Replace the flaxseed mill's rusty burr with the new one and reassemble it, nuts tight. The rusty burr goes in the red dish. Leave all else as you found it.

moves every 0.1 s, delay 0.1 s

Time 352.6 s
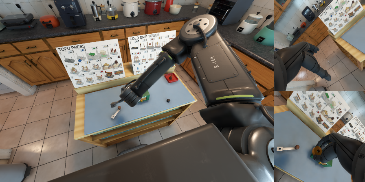C554 R484619323500600500470500595025t512521604i520558605m505559605r491535548l482534543e551534326 L363570261500600500529500404081t513510603i518411604m503411605r489410602l476412586e394532169 E483554

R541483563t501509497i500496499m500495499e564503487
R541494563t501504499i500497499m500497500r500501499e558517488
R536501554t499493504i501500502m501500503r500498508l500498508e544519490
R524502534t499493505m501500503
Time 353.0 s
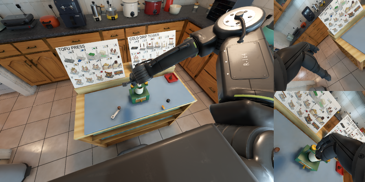C554 R496610342500600499469501595001t514537600i519550603m505550603r491536547l482535542e572532322 L363570261500600500529500404081t513510603i518411604m503411605r489410602l476412586e393532169 E483554

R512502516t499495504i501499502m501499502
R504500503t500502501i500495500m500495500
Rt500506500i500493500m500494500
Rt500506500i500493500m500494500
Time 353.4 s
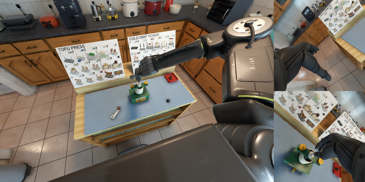C554 R502611351500600499469501595006t513531605i520550606m506549605r491533555l482533550e578535320 L362570261500600500529500404081t513510603i518411604m503411605r489410602l476412586e393532169 E483554

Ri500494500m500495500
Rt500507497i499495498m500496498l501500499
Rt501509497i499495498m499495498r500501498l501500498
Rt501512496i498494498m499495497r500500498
